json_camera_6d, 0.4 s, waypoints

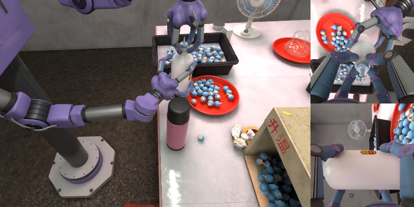R 118 -147 837, 60 -62 51, -54 16 83, 128, tips 0 -75 179, 73 -1 179, -1 72 179, -71 2 179. L 115 -227 745, 3 64 76, -63 61 -48, 34, tips 0 27 179, 26 0 178, -1 -27 179, -28 0 179. Camera 730, -4 -64 -76
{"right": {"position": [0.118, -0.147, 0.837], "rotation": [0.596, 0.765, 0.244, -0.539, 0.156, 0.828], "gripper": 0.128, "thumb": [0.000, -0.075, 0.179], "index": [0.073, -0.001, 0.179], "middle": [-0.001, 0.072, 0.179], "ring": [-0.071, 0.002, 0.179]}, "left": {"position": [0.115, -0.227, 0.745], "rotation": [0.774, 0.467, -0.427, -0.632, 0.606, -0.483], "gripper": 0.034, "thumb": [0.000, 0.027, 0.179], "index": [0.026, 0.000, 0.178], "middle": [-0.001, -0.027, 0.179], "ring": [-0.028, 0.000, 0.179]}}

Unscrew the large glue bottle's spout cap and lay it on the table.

{"right": {"position": [0.118, -0.147, 0.837], "rotation": [0.594, 0.765, 0.248, -0.540, 0.151, 0.828], "gripper": 0.113, "thumb": [0.000, -0.062, 0.178], "index": [0.054, 0.012, 0.176], "middle": [0.013, 0.055, 0.176], "ring": [-0.056, -0.012, 0.176]}, "left": {"position": [0.115, -0.228, 0.742], "rotation": [0.984, 0.115, -0.140, -0.178, 0.755, -0.631], "gripper": 0.019, "thumb": [-0.001, 0.011, 0.171], "index": [0.005, -0.001, 0.167], "middle": [0.001, -0.004, 0.167], "ring": [-0.002, 0.003, 0.165]}}
